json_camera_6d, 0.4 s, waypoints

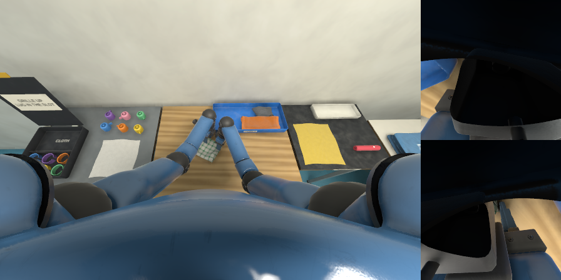R 66 38 914, -8 55 83, 54 -68 50, 39. L -20 -9 939, -6 54 84, -54 69 -48, 41. Base. Head 0 63. Camera 1627, 0 -46 -89
{"right": {"position": [0.066, 0.038, 0.914], "rotation": [-0.840, -0.484, 0.244, 0.537, -0.676, 0.504], "gripper": 0.039}, "left": {"position": [-0.020, -0.009, 0.939], "rotation": [0.840, 0.482, -0.249, -0.539, 0.690, -0.483], "gripper": 0.041}, "base": [0.000, 0.000, 0.000], "head": [-0.001, 1.099]}

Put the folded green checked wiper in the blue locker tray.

{"right": {"position": [0.066, 0.040, 0.919], "rotation": [-0.840, -0.485, 0.242, 0.535, -0.671, 0.513], "gripper": 0.000}, "left": {"position": [-0.021, -0.008, 0.942], "rotation": [0.840, 0.481, -0.250, -0.538, 0.686, -0.489], "gripper": 0.001}, "base": [0.000, 0.000, 0.000], "head": [-0.004, 1.097]}
